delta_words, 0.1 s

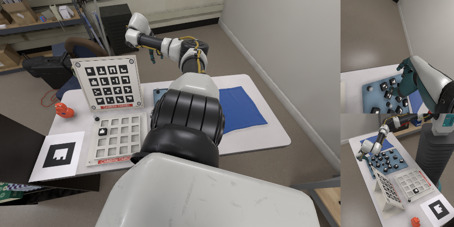R -70 492 698, 10 97 -22, 60 12 79, 36, tips 15 12 124, 15 82 125, 6 43 74, -10 40 66, -22 39 59. Base. Head -75 57. Camera 724, 0 84 54, 100 -1 0

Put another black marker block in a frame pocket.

R right 51 down 58 near 9 tipaway 1 cw 16 tipright 1 open 1t500499500i500500500m500500500r500500500l500500500 B500500500 E500500
